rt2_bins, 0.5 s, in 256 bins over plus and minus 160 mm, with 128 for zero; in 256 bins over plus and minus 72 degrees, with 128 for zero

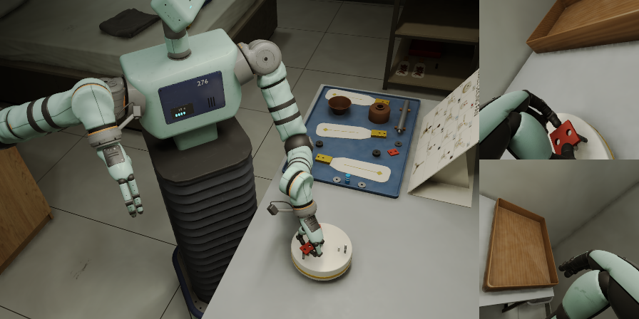R 471 -241 1282, 0 0 -100, 100 0 0, 81, tips 13 -10 103, 18 89 104, 3 90 105. L 506 147 902, -10 -12 -99, -95 -27 13, 16, tips 13 -17 92, 15 -53 92, 5 -38 52. Base. Camera 1167 -215 1938, -71 21 -67, 37 92 -10

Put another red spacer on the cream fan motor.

0 128 128 128 128 128 128 0 128 128 128 128 128 128 128 128 128 126 124 129 128 128 130 254 128 128 128 128 128 128 128 128 128 128 128 128
